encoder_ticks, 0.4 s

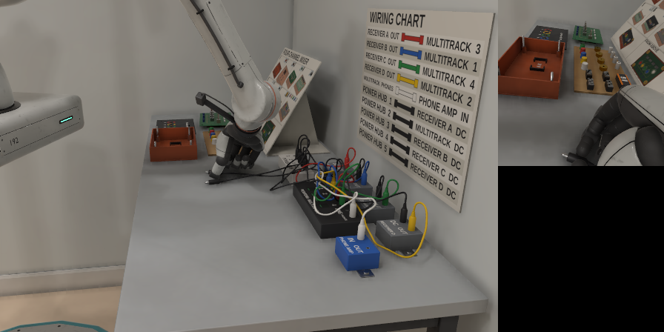R joints -22 57 94 39 64 -124, 441 335 0, -42 -2 -91, -4 100 0, 0, tips 25 53 155, 27 81 157, 8 61 105, -14 57 94, -30 55 85. Torso joints 589. Base. Camera 754 -726 422, -20 92 -34, 98 21 0
1799,2696,3119,2497,2773,637,0,25,53,155,27,81,157,8,61,105,-14,57,94,-30,55,85,589,0,0,2048

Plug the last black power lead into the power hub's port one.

1798,2691,3121,2495,2774,639,0,25,56,153,26,77,155,9,61,99,-14,57,90,-29,55,81,590,0,0,2048
